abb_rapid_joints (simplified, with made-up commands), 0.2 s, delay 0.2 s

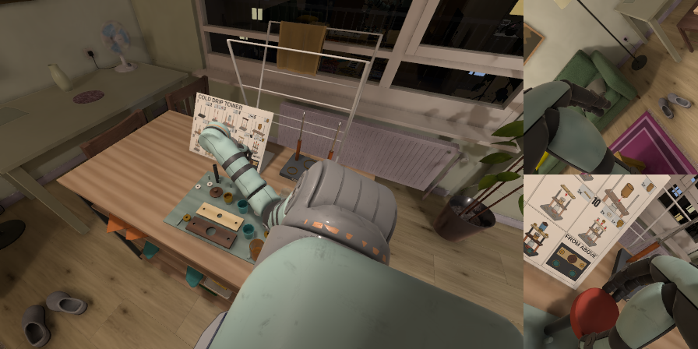R joints 16 22 25 94 30 -140 125, 362 -550 157, 1 0 -100, -26 -96 0, 48, tips 13 8 105, 20 68 105, 5 68 105. L joints 81 86 -47 106 119 -103 73, 461 319 527, 0 0 -100, -100 0 0, 81, tips 13 10 103, 18 -89 104, 3 -90 105. Torso joints 424. Base. Head -63 46. Camera 31 -72 698, 31 -62 -72, -89 -46 1
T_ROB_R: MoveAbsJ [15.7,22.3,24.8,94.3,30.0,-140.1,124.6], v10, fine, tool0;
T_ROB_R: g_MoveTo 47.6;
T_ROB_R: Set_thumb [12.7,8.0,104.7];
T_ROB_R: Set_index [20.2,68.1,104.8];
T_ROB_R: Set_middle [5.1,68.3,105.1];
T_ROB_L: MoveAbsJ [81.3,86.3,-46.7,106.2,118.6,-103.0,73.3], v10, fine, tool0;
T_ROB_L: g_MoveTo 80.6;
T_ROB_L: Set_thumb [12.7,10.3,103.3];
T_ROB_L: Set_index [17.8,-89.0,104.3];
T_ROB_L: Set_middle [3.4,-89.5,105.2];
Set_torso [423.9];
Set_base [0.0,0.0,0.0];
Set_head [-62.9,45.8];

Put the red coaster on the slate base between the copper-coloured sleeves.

T_ROB_R: MoveAbsJ [5.8,31.6,29.7,93.2,35.1,-129.7,116.4], v300, fine, tool0;
T_ROB_R: g_MoveTo 33.1;
T_ROB_R: Set_thumb [13.0,16.3,104.4];
T_ROB_R: Set_index [19.8,63.7,104.4];
T_ROB_R: Set_middle [4.8,65.3,104.4];
T_ROB_L: MoveAbsJ [81.2,86.2,-46.7,106.1,118.5,-103.0,73.2], v10, fine, tool0;
Set_base [0.0,-0.1,0.0];
Set_head [-62.8,45.8];
